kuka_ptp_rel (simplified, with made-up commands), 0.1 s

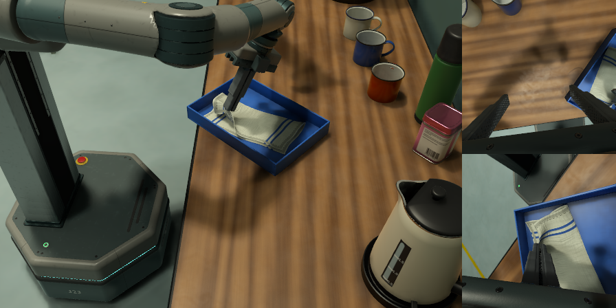R joints 94 20 -109 87 -70 95 -58, 548 -135 859, -39 -24 -89, 75 48 -46, 2. L joints 93 26 -82 86 92 -100 60, 665 129 996, 0 0 -100, 0 -100 0, 128. Torso joints 656. Camera 633 -1077 1624, -6 71 -70, 100 8 0

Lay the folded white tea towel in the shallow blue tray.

R: PTP_REL {A1 0.10, A2 0.48, A3 0.45, A4 0.97, A5 -1.56, A6 -1.98, A7 0.57}
R: GRIP(5.0)
